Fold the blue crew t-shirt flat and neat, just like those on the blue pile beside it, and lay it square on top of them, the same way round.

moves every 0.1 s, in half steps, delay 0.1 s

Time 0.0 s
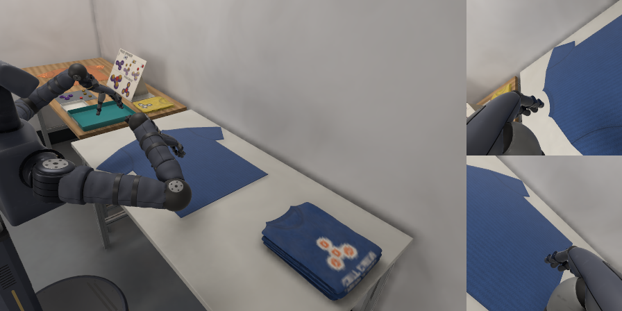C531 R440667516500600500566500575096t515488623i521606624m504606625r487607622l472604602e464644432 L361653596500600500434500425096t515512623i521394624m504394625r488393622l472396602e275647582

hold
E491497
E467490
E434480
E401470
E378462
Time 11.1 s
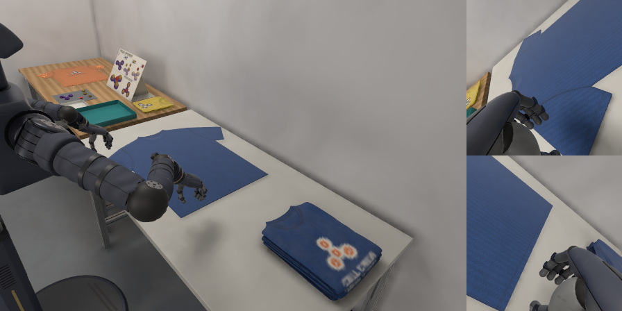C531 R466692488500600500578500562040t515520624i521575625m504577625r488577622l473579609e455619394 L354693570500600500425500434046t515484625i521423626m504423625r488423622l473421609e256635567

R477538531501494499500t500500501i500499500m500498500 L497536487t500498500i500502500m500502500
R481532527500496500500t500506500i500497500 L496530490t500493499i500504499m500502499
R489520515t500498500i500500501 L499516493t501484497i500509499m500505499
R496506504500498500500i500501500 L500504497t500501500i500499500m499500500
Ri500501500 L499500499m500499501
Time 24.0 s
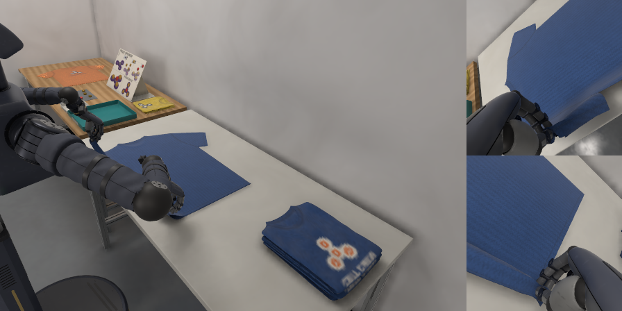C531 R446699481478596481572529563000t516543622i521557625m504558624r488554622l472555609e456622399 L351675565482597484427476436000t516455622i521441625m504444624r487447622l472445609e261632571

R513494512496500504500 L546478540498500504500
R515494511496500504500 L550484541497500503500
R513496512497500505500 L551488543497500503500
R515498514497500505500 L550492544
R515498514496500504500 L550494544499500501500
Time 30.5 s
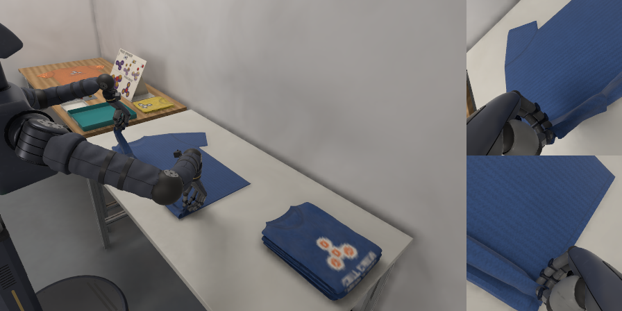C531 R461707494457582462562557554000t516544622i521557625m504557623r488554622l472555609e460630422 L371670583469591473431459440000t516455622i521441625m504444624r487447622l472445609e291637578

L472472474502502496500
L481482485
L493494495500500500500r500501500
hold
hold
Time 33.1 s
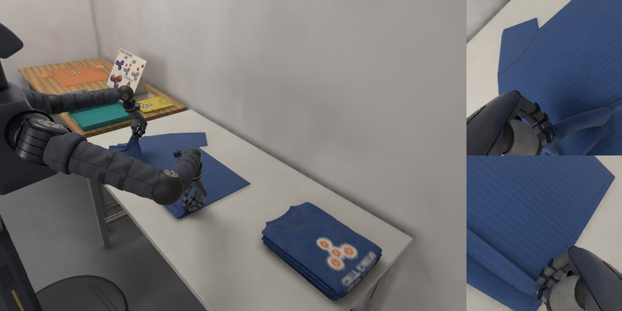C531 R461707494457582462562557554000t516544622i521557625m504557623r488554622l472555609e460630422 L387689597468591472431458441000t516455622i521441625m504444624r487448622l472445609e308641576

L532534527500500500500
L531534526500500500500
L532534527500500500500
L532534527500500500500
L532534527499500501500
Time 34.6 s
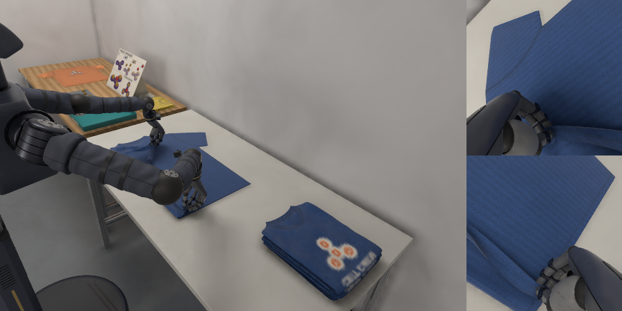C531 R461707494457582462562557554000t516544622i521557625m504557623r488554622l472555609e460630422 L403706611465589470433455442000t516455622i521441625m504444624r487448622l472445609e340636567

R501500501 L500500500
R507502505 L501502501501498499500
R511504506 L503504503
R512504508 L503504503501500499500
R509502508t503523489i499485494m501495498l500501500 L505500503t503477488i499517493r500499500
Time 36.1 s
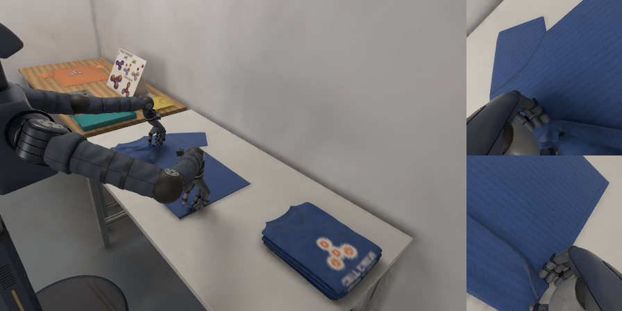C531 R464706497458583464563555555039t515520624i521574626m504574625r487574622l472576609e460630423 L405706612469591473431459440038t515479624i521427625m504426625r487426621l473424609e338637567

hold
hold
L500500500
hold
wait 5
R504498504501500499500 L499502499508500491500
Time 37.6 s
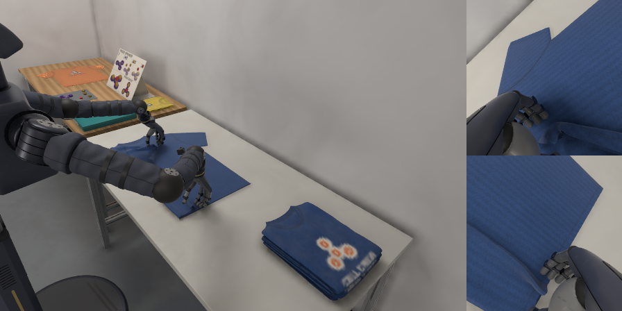C531 R466705499461585466564552556051t515514625i521580626m504580625r487580622l472583609e460630424 L405707612482597485427477436052t515487624i521420625m504420625r487419622l473417609e323644571

R511496506503500497500 L496506493517500480500
R509496508503500497500 L496508493517500480500
R508494509504500496500 L496508493517500480500
R508494509503500495500l501499500 L498506494517500480500
R511492509505500493500 L507504499
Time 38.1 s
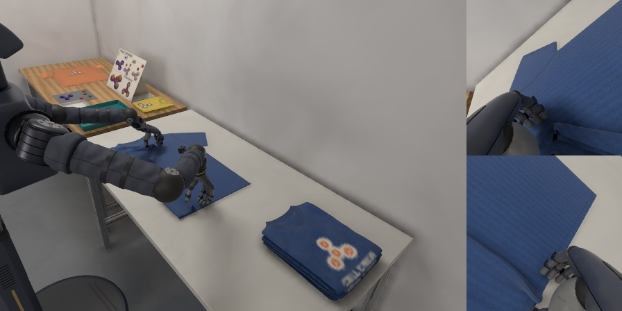C531 R469704501464588469566548558051t515514625i521580626m504580625r487580622l472583609e460629424 L405709610501600501425502434052t515487624i521420625m504420625r487419622l473417609e309651569

R511492509506500492500t500501500i500499500m500499500r500499500 L519502507502502496500
R512490508507500493500 L526500511
R512490511509500492500l500499500e503490495 L523502511
R511488512508500491500m500499500 L523500511
R511488509508500491500t500501500i500499500r500499500 L523500511
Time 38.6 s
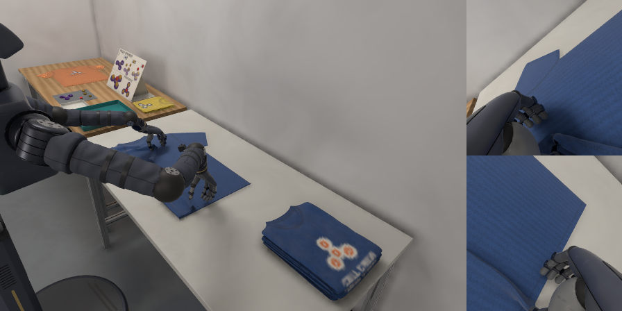C531 R472702504470592474569540561050t515514625i521579626m504580625r488580622l473582609e461628423 L410710612507600505424508435052t515487624i521420625m504420625r487419622l473417609e312652568

R511490509508502491500m500499500 L523498511
R511490509506500492500l500499500 L523500511
R511490509507500493500t500501500i500499500m500499500 L525500510
R512490511509500492500r500499500l500499500 L523500511
R511490509508500491500t500505499i500496499m500498499 L523502511
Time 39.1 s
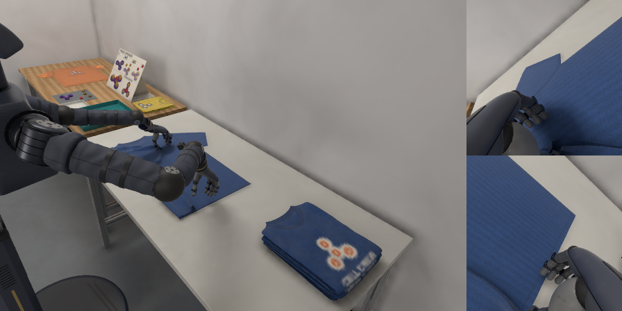C531 R476699507477595481572530563048t515515625i521578626m504578625r488579622l473581609e461627422 L416710615507600505424508435052t515487624i521420625m504420625r487419622l473417609e321650567

R511490509508500491500t500501500i500499500m500499500r500499500l500499500 L525500513
R511490509508500491500r500499500 L525500513
R511490509506500492500t500500501i501500500r500499500l500499500 L523500511
R512490511506500492500t500501500i500499500m500499500 L523500511
R512490511509500492500r500499500l500499500 L522496513501498499500t500498500i500501500m500501500r500503500l500503500
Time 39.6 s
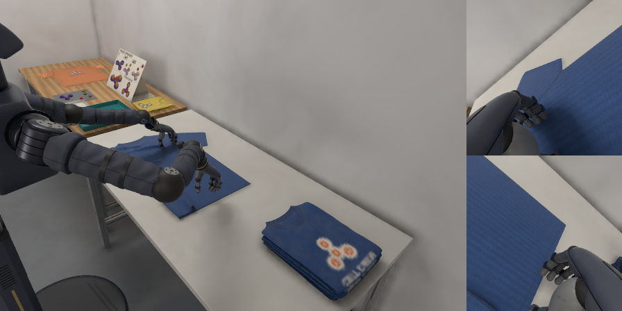C531 R479697510486598487574519564045t515517625i521577626m504577625r488577622l473579609e461627421 L423710618507600505424508435052t515487624i521420625m504420625r487419622l473417609e331647565

R512490511509500492500i500499500m500499500r500499500l500499500 L516480512503498497500t500499500r500501500l500501500
R513492512508500491500t500501500r500498500l500498500 L508464509503500497500t500499500r500503500l500502500
R515492514508500491500i500499500m500499500 L505454509503500497500t500499500i500501500m500501500r501500500l500499500
R515492514508500491500 L505454512503500497500r500501500l500501500
R515492514509500489500t500505500i500497500m500499500r500499500l500499500 L506456510504500496500t500495500i500503500m500502500
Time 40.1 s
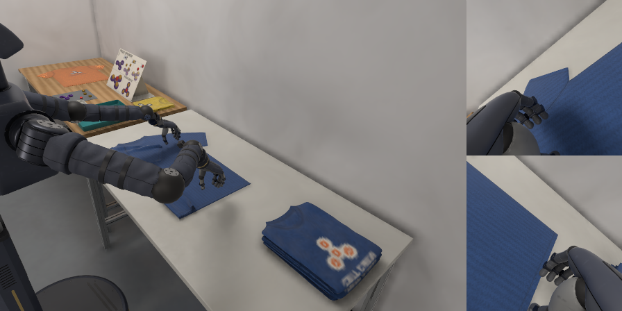C531 R483694513494600495575508566042t515519625i521575625m504576625r488576622l473577609e461627420 L427703621508599507425511435050t515486624i521421625m504421625r488422622l473419609e334644565

R515492514508500491500t500501500i500499500m500499500 L505458509t500500501i501500500m500501500e492484515
Rm500499500 L502472506501500499500t500500501i500501500e494486511
R503498503501500499500 Lt500501500
hold
R500500500
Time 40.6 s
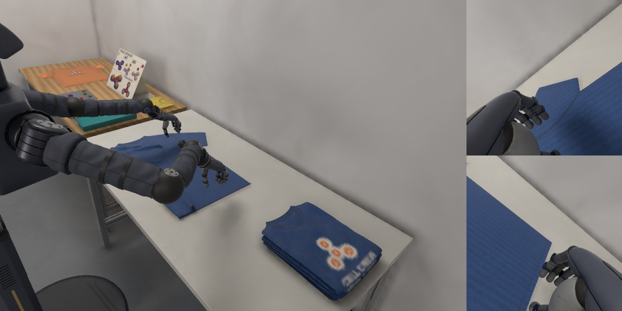C531 R486693516500600500575500566039t515520625i521574626m504574625r488575622l473577609e460628421 L428695624510599509425514435047t515484625i521422625m504422625r487422622l473420609e333641568

B501500499
B508500492
B521500480
L507504502 B536499467
R508508503 B547498456
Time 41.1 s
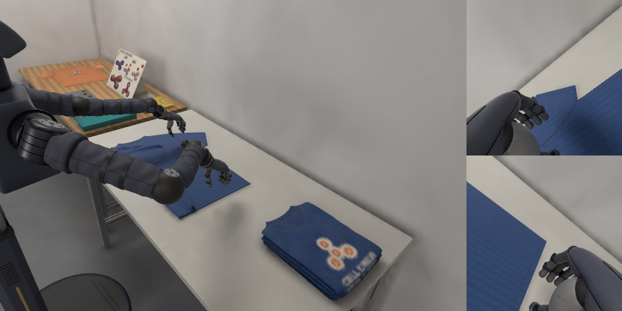C531 R492692514500600500578500563039t515520625i521574626m504574625r488575622l473577609e462628420 L437694623511599509423514438047t515484624i521423625m504422625r487422622l473420609e339641571

R510508501 B553498450
L504500498 B554498450
B551498453
R495496496 B543498460
B530499472
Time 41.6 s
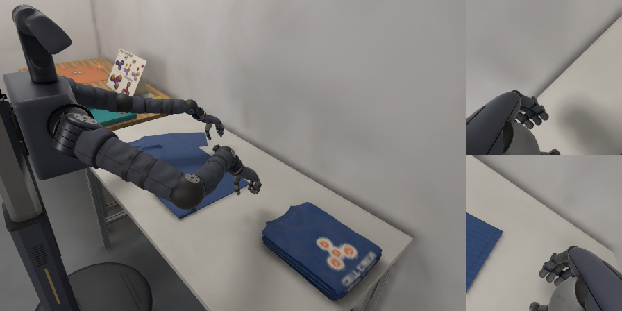C531 R522693503500600500588500548039t515520625i521574626m504574625r488575622l473577609e474628416 L488695620512599506413514453047t515484624i521423625m504422625r487422622l473420609e379641586

R496498499 L496498499 B515500487
R492494502501500498500 L490496501
hold
L493494500
hold
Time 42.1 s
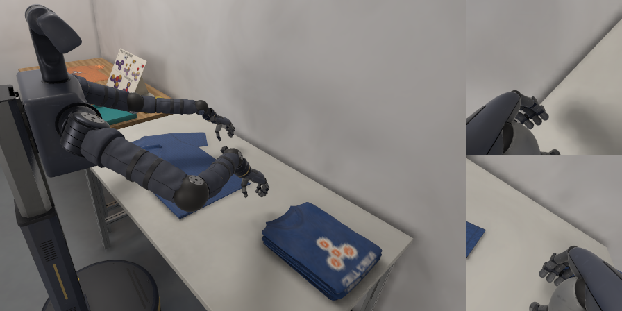C531 R526692500500600500590500545039t515520625i521574626m504574625r488575622l473577609e478628414 L497695619513599506411514456047t515484624i521423625m504422625r487422622l473420609e392641589

hold
hold
hold
R493496517500498500500 L483494515500498500500
R493496536500494500500 L469494532499494502500t500499500i500501500m500501500r500501500l500501500
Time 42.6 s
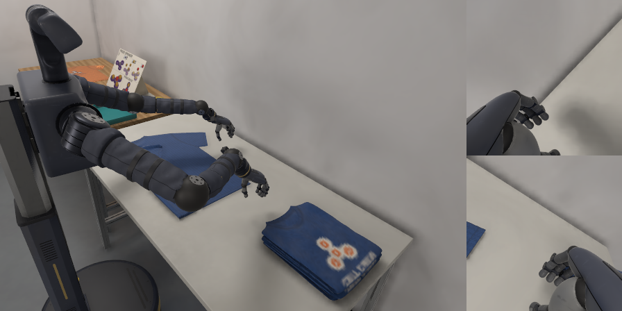C531 R527693500500600500589500545039t515520625i521574626m504574625r488575622l473577609e478628414 L497695619512599506411514456047t515484624i521423625m504422625r487422622l473420609e392641589

R491496549500492500500 L458496544498492503500
R488494557500490500500 L452494550498490503500r500501500
R487492563500490500500 L446490555498490503500t500499500m500501500
R486492568500490500500 L441488559498490503500r500501500l500501500
R485494569500488500500 L439488563497488505500t500495500i500503500m500502500
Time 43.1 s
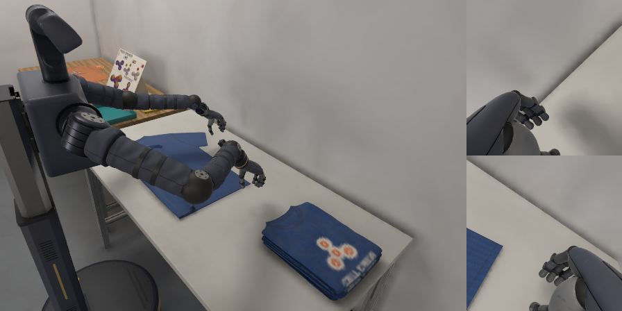C531 R524691515500600500585500552039t515520625i521574626m504574625r488575622l473577609e480630424 L484693632509599506415511448045t515483624i521423625m504424625r487423622l473421609e383641596

R486494572501488498500e508500556 L441490564497488505500t500498500i500502500r500502500l500502500
R486494572501488498500 L442490562498488503500t500495500i500503500m500502500r500501500l500501500
R486492568500488500500 L440490561498488503500t500499500i500501500m500501500r500501500l500501500
R487492563500490500500 L443490556498490503500t500501500i501500500
R487494559500492500500 L451490552498490503500t500502500r500501500l500501500e474482521
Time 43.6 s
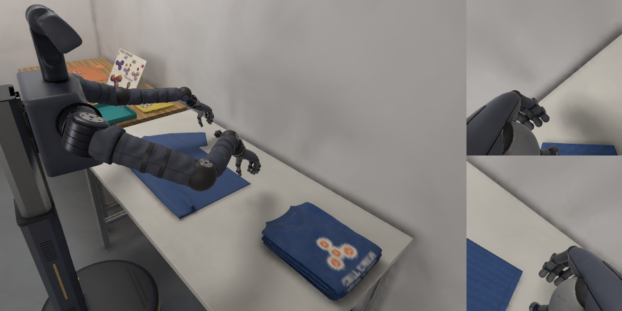C531 R520690534500600500579500561039t515520625i521574626m504574625r488575622l473577609e482631439 L468690649505600504421506439038t515479624i521426625m504426625r487424622l472423609e372640603

R490494551500492500500 L458492544498492503500e479484517
R492496540501492498500 L466494537498494503500
R496498521 L479498520499496502500i499500500
R498500506
hold
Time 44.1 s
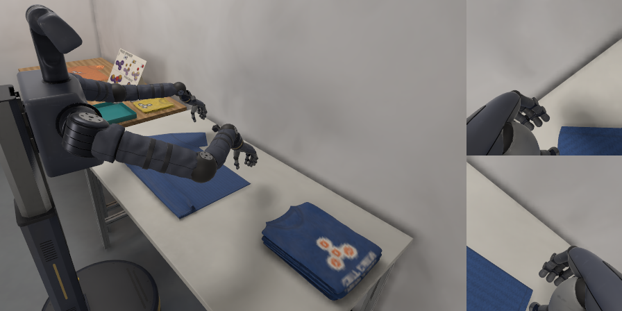C531 R518689545500600500575500566039t515520625i521574626m504574625r488575622l473577609e481631450 L459689658503600503425504434040t515481624i521426625m504426625r488425622l472423609e367637606

R501500498500500500500
hold
R500510500e502506501 L500510500e500510500
R500526500e502522501 L500526500e500526500
R500540500e500540500 L500542500e500540500
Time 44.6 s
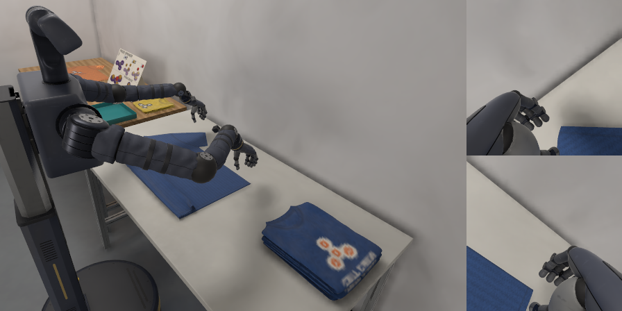C531 R518690545500600500575500566039t515520625i521574626m504574625r488575622l473577609e481632450 L459690658503600503425504434040t515481624i521426625m504426625r488425622l472423609e367638606

R500546500e500546500 L500546500e500544500
R500544500e500544500 L500542500e500544500
R500532500e500536500 L500532500e500536500
R498516499 L498516499e499520502
hold
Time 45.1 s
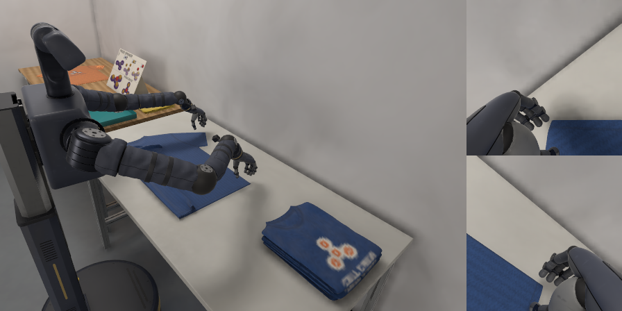C531 R518701545500600500575500566039t515520625i521574626m504574625r488575622l473577609e481643450 L459701658503600503425504434040t515481624i521426625m504426625r488425622l472423609e367649606

hold
R500500500
hold
L502502501
R500510500 L502510501499500502500
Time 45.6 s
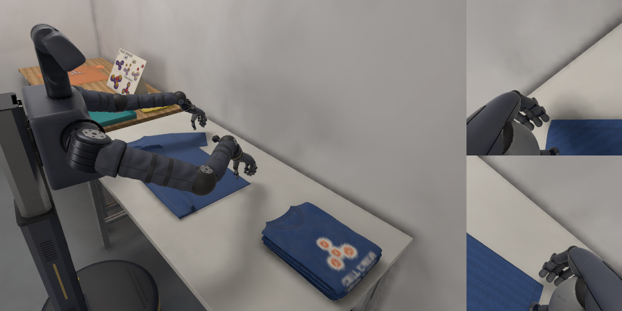C531 R518701545500600500575500566039t515520625i521574626m504574625r488575622l473577609e481643450 L459701658503600503425504434040t515481624i521426625m504426625r488425622l472423609e366649607

R501522498 L503520502
R504532498 L506530506498500503500
R504536498 L507536507
R503534499 L507534507497500501500
R501530498 L506530506497500501500
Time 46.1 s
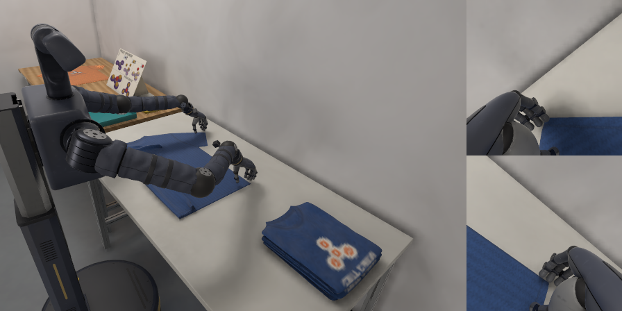C531 R519708545500600500575500566039t515520625i521574626m504574625r488575622l473577609e480646451 L460708659501600501425501434040t515481624i521426625m504426625r488425622l472423609e371650604

R501518498 L502518504499500502500
R501506498
hold
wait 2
R500502500 L500502500
R500504500 L500504500
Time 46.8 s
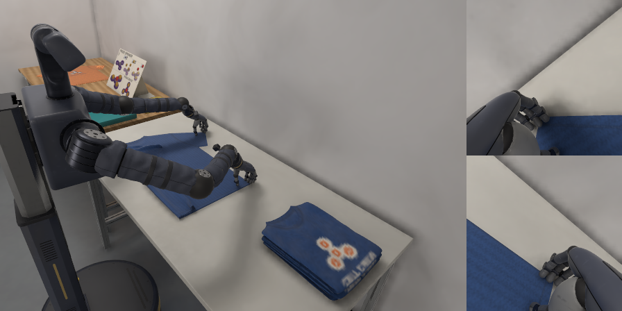C531 R519712544500600500575500566039t515520625i521574626m504574625r488575622l473577609e479648451 L461712660500600500425500434040t515481624i521426625m504426625r488425622l472423609e375650602

R500504500
L500504500
R500506500t500499500 L500506500
hold
Li501500500
L500506500
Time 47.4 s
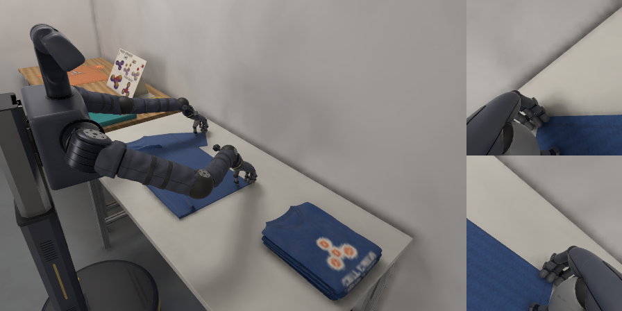C531 R519712544500600500575500566039t515520624i521574626m504574625r488575622l473577609e479648452 L461712660501600500425500434040t515481624i521426625m504426625r488425622l472423609e375650602

R500506500 Lt500499500
Rt500501500i500498500m500498500r500498500l500498500 Lt500497500i500502500m500502500r500502500l500502500
R500508500t500506499i500497499r500494500l500494500 L500508500t500493499i500503500r500506500l500506500
Rt501513498i500493499m500497499 Lt501485497i499507499m500504499r500506500l500506500
Rt501517496i500492498m500496499r500496500l500496500 Lt501481495i499510498m500505498r500505500l500505500
Rt501515497i500492499m500496499r500497500l500497500 L500506500t501485497m500505499r500504500l500503500
Rt501511498i500494499m500496500r500497500l500497500 Lt500493499m500504500r500503500l500503500
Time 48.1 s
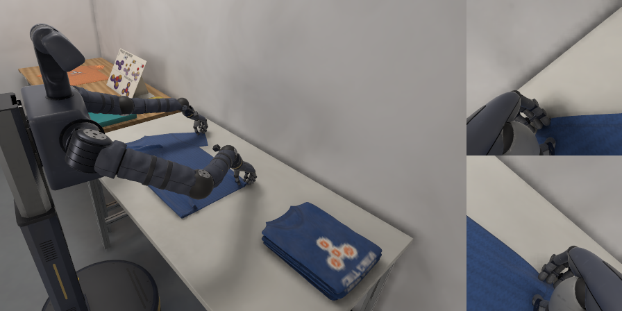C531 R519712544500600500575500566020t516533622i521566624m504570624r488569622l472571609e479649452 L461712660501600500425500434017t516465621i520435624m504431624r488432622l472430609e376650602

Ri500495500m500497500r500496500l500496500 Lt500499500i500502500m500503500r500504500l500504500
Rt500503500m500497501r500496500l500496500 L498506499t500502501r500504500l500504500
R498506499t499498501i500498500r500496500l500496500 Lt500504502i500500501m500501501l500504500
Rt499496501r500496500l500496500 Lt499506502i500499501r500502500
R500508500t499495502i500500501m500499501r500497500l500497500 Lr500502500l500502500
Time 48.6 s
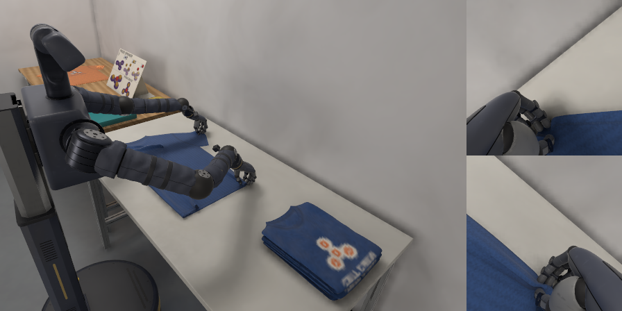C531 R519712544501600501575499566010t516538622i521561624m504565624r488563622l472565609e479649452 L461712660501600500425500434013t516464622i520437624m504435624r488437622l472436609e376651602

Rt499495502i500501501 Lt500504501m500501500r500502500l500502500
Rr500499500 L500506500t500503501i501499501
Rt499496501i500502500m500501500r500501500l500501500 Lt500503501i501498501r500499500l500499500
Rt499494501i500503500r500503500l500504500 Lt500504501m500499501r500497500l500496500
Rt499493502i500504501m500502501r500506500l500506500 L500506500t500504501i500497501m500498501r500495500l500494500
Rt500494502i500502501m500500501r500503500l500503500 Lt500502501i500499501m500500501r500497500l500497500
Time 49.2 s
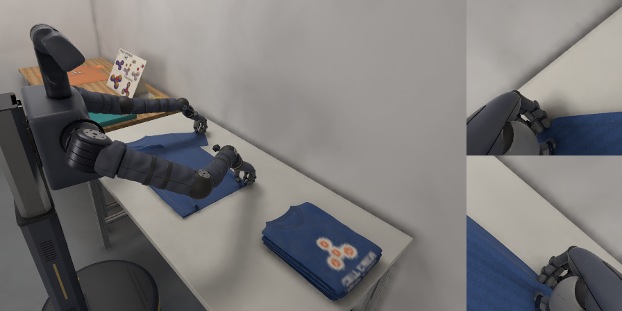C531 R519712545501600501575499566014t515534623i521563625m504564624r488562622l472565609e479649452 L461712660501600500425500434017t515469623i521437624m504435625r488437622l472435609e376650602

Lt500498500r500503500l500504500
Rt500495501 Lt500493498i500502499m500502499r500505500
Rt500494501 Lt501491498i500503499m500503499r500505500l501505500
R499508497t500497501i500498500m500498500r500498500l500498500 L500506500m500502499
Rt500503500m500499500r500494500l500494500 Lt501490497i500504499m500503499
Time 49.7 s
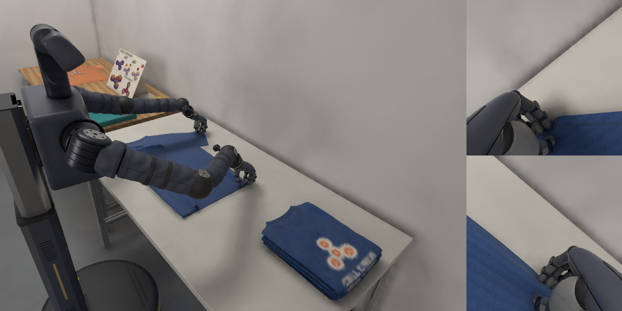C531 R519712545500600501575499566017t515532624i521564625m504564625r488565622l472567609e479649452 L461712660501600500425500434009t516463622i521439624m504438624r488440622l472438609e376650602

Rt501510497i500494498m500498499 Lt501487495i500507498m500504499
Rt501516495i500492497m500496498l500496500 Lt501490497i500505499r500501500l500501500
Rr500498500 L500504500i500504499
R500506500t501516494i499492498m500495499 Lt501491496i499507498m500503499r500502500l500502500
R500506500t501515493i499491497l501499500 L500506500t501492497i499506498m500502500r500502500
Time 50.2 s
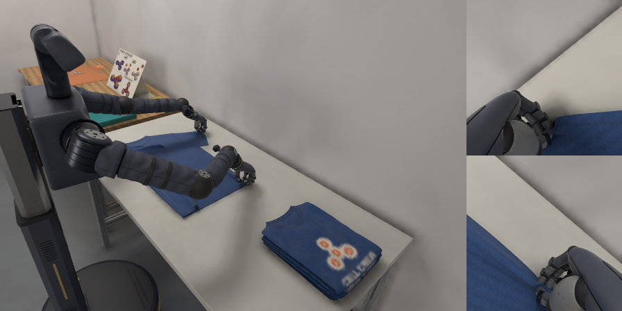C531 R519712544500600500575499566002t516542621i521558624m504560623r488558622l472561609e479649451 L461712660500600500425500434000t516455621i521442624m504442623r488442622l473440609e375651602

R500508500t501514494r500499500 Lt500495498i499505499
Rm500496499r500498500l500498500 Lt501494498i500506499r500501500l500501500
Rt502517492i500489496m500495498 Lt501489495i500509497m500502499r500501500l500502500
Rt502519491i500488496m500494498l500498500 Lt502487494i500510497m500503499r500502500
Rt503522489i500486495m500493498 Lt503480490i499514495m500505498
Rt503523489i499485495 Lt503479489
Rt503523488i499485494m501493497r500499500l500499500 L500506500t503478489i499515494m500504499r500501500l500501500
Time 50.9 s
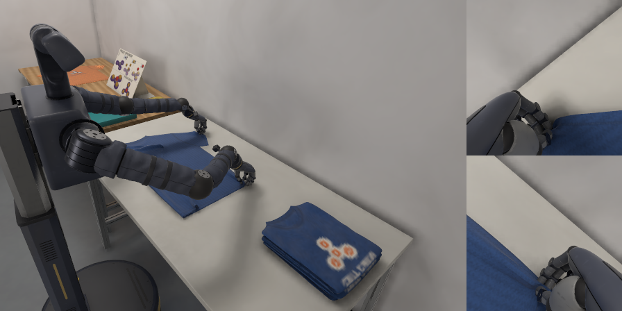C531 R519712544501600501575499566000t516543621i521558624m504559624r488556622l472558609e479649451 L461712660501600500425500434000t516455621i521442624m504446623r488445622l473443609e375651602

Rt503524488i499484494m501492497r500498500 Li499516494r500501500
Rl500499500 L501506503t503478488m500504499r500502500l500502500
Rl500499500 Lt503477488i500517493
Rt503525487i499483493l500499500 Ll500502500
Rm500492497r500499500 Li500518493r500501500
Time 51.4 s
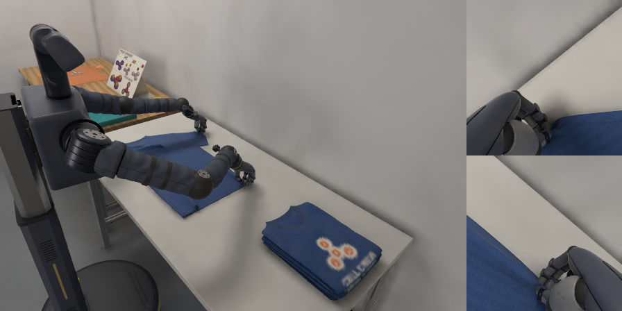C531 R519712544501600501575499566000t516543622i521558625m504558624r488554622l472557609e479649451 L461712660501600500425500434000t515454621i520442625m504449622r488447622l473445609e376650602

Lt503484491m501503499r500501500
hold
Lr500501500l500501500
L501504498
R501502498m501492497 L498484496503500499500
R501494496501500498500 L493460493504500498500
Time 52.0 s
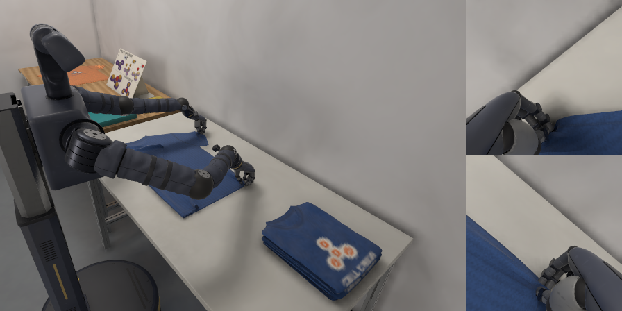C531 R519712545501600501575499566000t515543622i519558625m504558624r488553622l472556609e479649452 L460712660500600500425500434000t515447619i523445624m505448623r488449622l472447609e375651602

R497488493503500495500l500499500 L489442491505500496500t503484491m500504498
R496482492504500493500 L486438486504500493500
R493480493506500494500i501482493 L481440482504500493500t500513506i498499501m500497503r500502500l500502500
R493486496 L484460487503500495500t500509506i498502501m500500503r500504500l500504500
R498496499501500498500 Lt500508505i498504500m500501502r500500499l500500499
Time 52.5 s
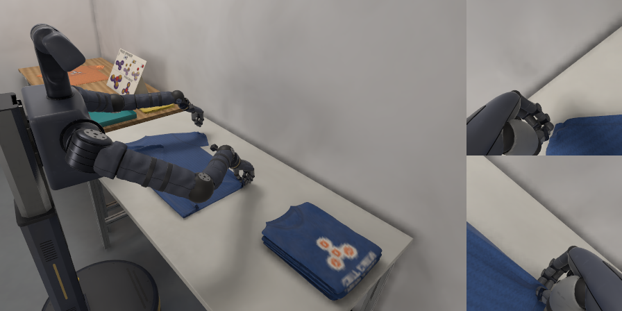C531 R518708543505600504575494566000t516543622i519559625m504558625r488553622l472555609e479648447 L457697657505600505425507434000t515450621i522443626m504448624r488450622l472448610e363650607

R502500501 L500500500i499507500r500499500l500498500
Lt501491496i499509497m500504498r500498500
Lt500495498i499505498m500502499l500499500
Lt500498499
Lt501498500
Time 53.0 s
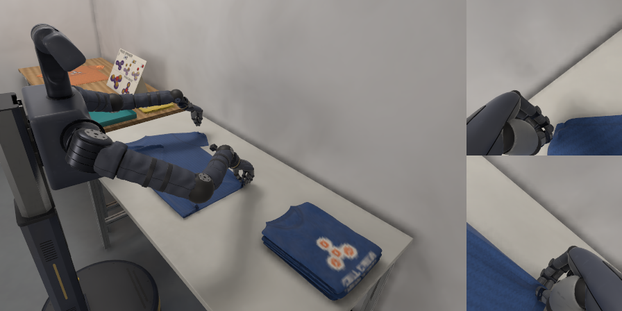C531 R518708543505600504575493566000t516543622i520558625m504558625r488553622l472555609e479648447 L457697656506600505425508434000t515454624i521446626m504449625r488449622l472447609e361650608

L500500500
L500502500t500499499i500503499m500501500r500499500l500499500
L500506500t500503499i501500499m500497500r500496500l500496500
L500510500499500502500t500510500i501495500m500492500r500492500l500493500
L503510499t500513501i500490501m500490501r500490500l500490500
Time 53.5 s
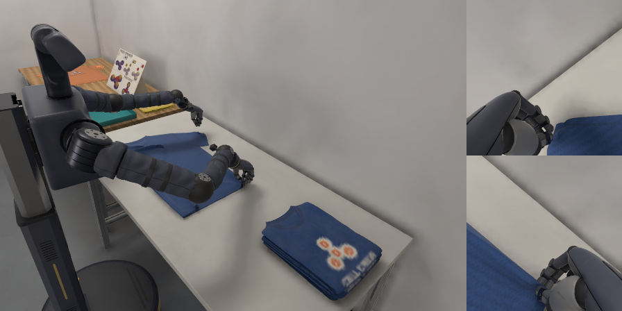C531 R518708543505600504575493566000t516543622i520558625m504558625r488553622l472555609e479648447 L457697656506600505425507434000t515457623i521445625m504448625r488447622l472445609e361650608

L503508499499500502500t500509501i500494500m500493500r500493500l500493500
L502508501499500502500t500509500i499493499m500491500r500491500l500491500
L500510500499500502500r500494500
L500510500499500502500t500508500i500492500m500492500r500492500l500492500
L502510501m500495500
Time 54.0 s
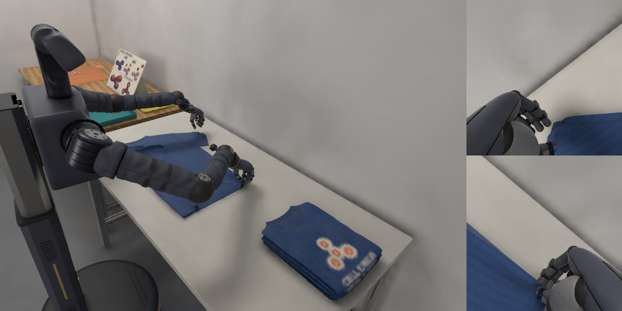C531 R518708543505600504575493566000t516543622i520558625m504558625r488553622l472555609e479648447 L457700656504600504425505434022t515472624i521435625m504434625r488434621l472432609e363650607

L503508499499500502500t500508500i500493500m500493500r500493500l500493500
L503510499t500506500i500494500m500494500r500494500l500494500
L500510500499500502500t500508500i500493500m500492500r500493500l500493500
L500510500i500495500r500494500l500494500
L502508501499500502500t500507500i500493500m500493500r500493500l501495500
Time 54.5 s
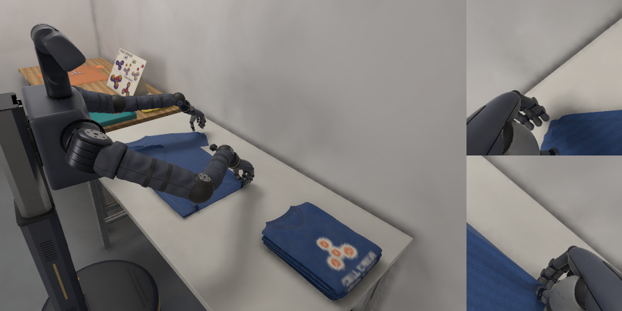C531 R518708543505600504575493566000t516543622i520558625m504558625r488553622l472555609e479648447 L457703656502600502425503434043t514482624i521424625m504424625r487423622l472421609e364651606

L502510501l500496500
L500514500l500497500
L498516499
L500516500
L500516500
